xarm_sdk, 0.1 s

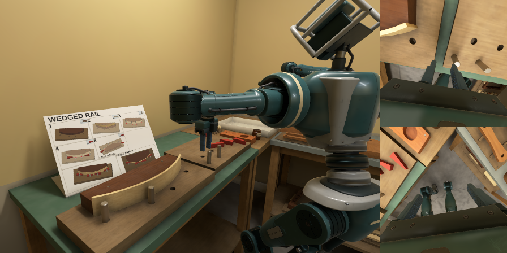R 391 -144 252, 0 0 -100, 0 -100 0, 110. L 277 364 121, 0 0 -100, 55 -83 0, 36. Base. Camera -487 716 437, 91 -33 -26, -34 -94 2
right.set_servo_cartesian([391.3, -143.6, 251.6, 180.0, 0.0, 0.0])
right.set_gripper_position(850)
left.set_servo_cartesian([276.8, 363.5, 121.3, -179.8, -0.1, 33.6])
left.set_gripper_position(281)
base.move(0.0, 0.0, 0.0)

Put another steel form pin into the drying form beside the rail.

right.set_servo_cartesian([391.1, -143.6, 251.3, 180.0, 0.0, 0.0])
left.set_servo_cartesian([294.5, 340.6, 118.3, -180.1, -0.1, 33.7])
base.move(-0.2, 0.0, 0.0)
